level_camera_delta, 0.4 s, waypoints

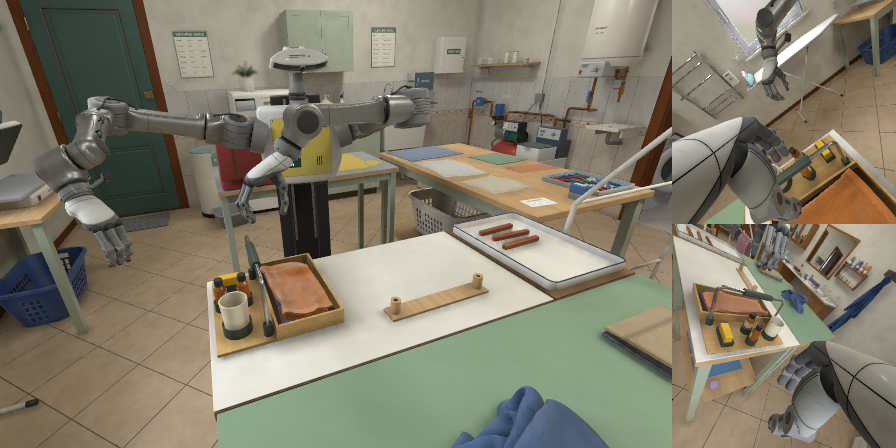R -538 377 711, 0 100 0, 83 0 -56, 42, tips 14 22 134, 25 80 136, 7 80 136, -11 80 132. L -177 300 760, 3 100 1, 94 -3 35, 59, tips 12 -13 134, 25 -88 135, 6 -89 135, -11 -89 131. Base. Camera 1344, -1 41 91, 100 3 0

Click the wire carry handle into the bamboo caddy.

R500500500500500500501t500500500i500500500m500499500r500500500 L561465557501500500501t500500500i500500500m500500500r500499500 B500500500
